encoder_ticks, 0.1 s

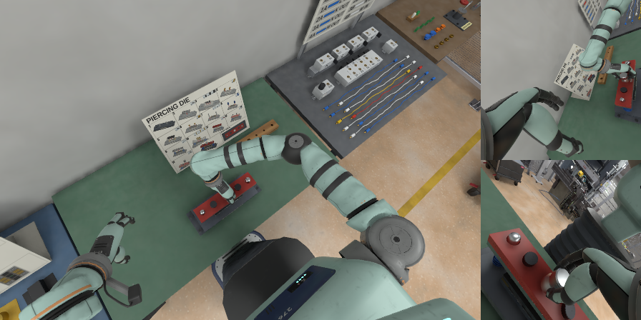R joints 76 22 -88 69 150 -114 -92, 382 -55 1002, 1 0 -100, -99 -14 -1, 27, tips 12 19 104, 20 58 106, 5 58 105. L joints 73 92 -50 131 114 -76 54, 380 225 1290, 0 0 -100, -87 50 0, 66, tips 12 0 104, 20 -79 105, 5 -79 105. Torso joints 417. Base. Camera 244 64 1844, 24 -27 -93, -60 -80 8
2908,2301,1050,2834,3757,752,999,27,12,19,104,20,58,106,5,58,105,2883,3096,1484,3539,3348,1185,2662,66,12,0,104,20,-79,105,5,-79,105,417,0,0,2048

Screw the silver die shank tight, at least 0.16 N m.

2881,2378,1067,2890,3738,932,1117,12,15,24,103,20,55,105,5,55,104,2884,3096,1484,3538,3350,1184,2662,66,12,0,104,20,-79,105,5,-79,105,416,0,0,2048
